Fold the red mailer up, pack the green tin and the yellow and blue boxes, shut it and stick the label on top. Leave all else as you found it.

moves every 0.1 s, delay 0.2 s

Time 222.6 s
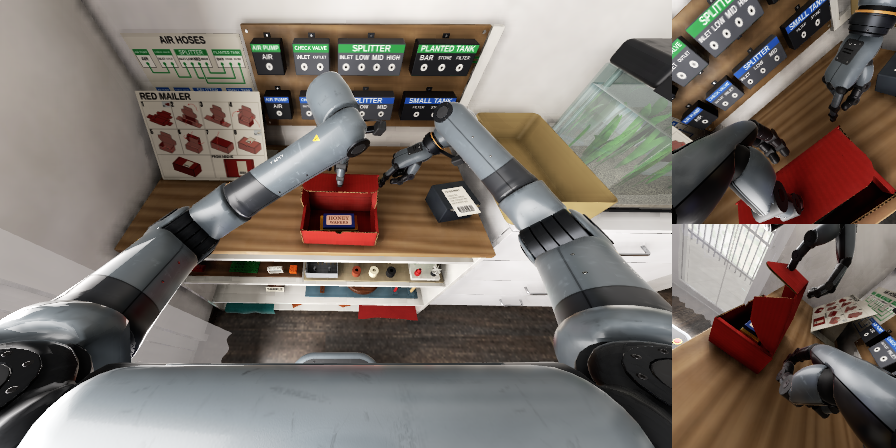C554 R546628385500600499400500508000t535577595i530610621m506540565r487538559e587577301 L501601365499597476494476403054t517489623i527418625m506418624r484418621e429584307 E500555

R467513498501496500500 L499522485511500500500m500500501
R470511496501496500500 L499522487516500500500t500498500r500502500
R472511495500496500500 L499523490517500499500t500491499i500503500m500501500r500505500e479513482
R474510496500497500500 L499523493515500499500t500489499
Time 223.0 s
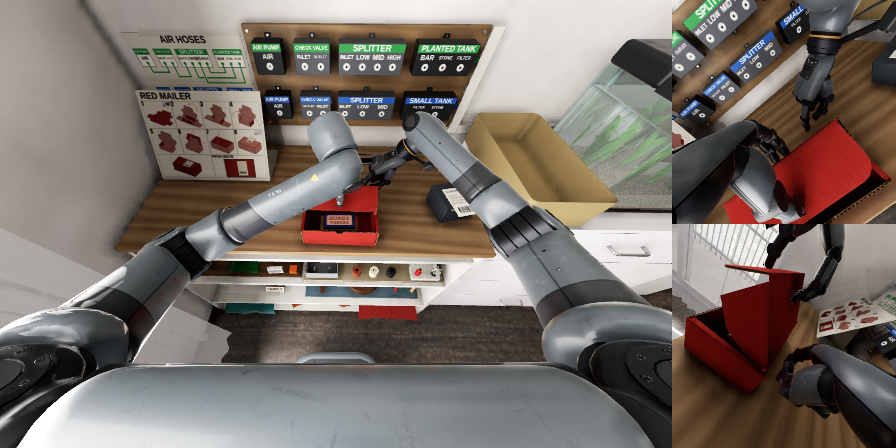C554 R531634385500600499400500502000t535577595i530610621m506540565r487538559e579580304 L501611359499600490495490401059t517493624i527417625m506417625r484418621e423591300 E500555

R484507498 L499516497509500500500r500501500
L500508500503500500500t501492500i500503500m500502500r500501500
R501501500
Lm500501500
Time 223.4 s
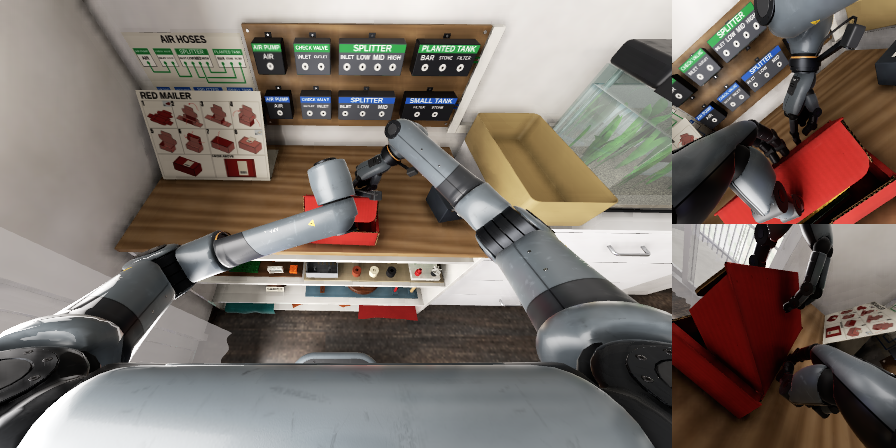C554 R524637384500600499400500499000t535577595i530610621m506540565r487538559e575581305 L501616357500600505494505400054t517489623i527419625m506418624r485421621e419594296 E500555

L500504502500500500500
R500500501 L500508503501500500500t501495500i500501500
L500513504502500500500t501496500
L499515503505500500500t501497500i500499500
